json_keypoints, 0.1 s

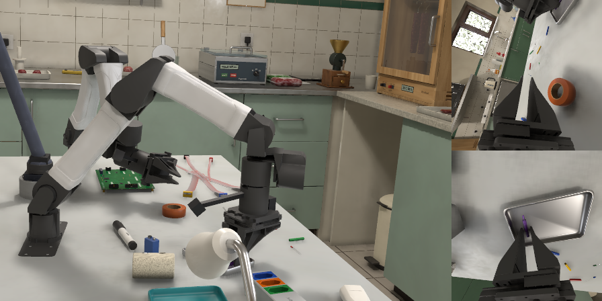R 436 -437 816, 0 0 -100, -58 82 0, 14. L 332 -136 889, 82 -55 -16, -25 -10 -96, 15. Camera 262 -1534 1277, 13 97 -22, 99 -12 6
{"right": {"points": [436.5, -437.3, 936.2, 446.4, -451.5, 816.3, 426.6, -423.4, 816.2]}, "left": {"points": [233.9, -69.3, 907.9, 327.4, -137.5, 872.0, 336.3, -134.1, 905.7]}}

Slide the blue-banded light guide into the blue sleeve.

{"right": {"points": [436.4, -437.3, 943.3, 446.3, -451.4, 823.3, 426.5, -423.3, 823.3]}, "left": {"points": [233.8, -69.5, 908.1, 327.4, -137.7, 872.1, 336.3, -134.3, 905.9]}}
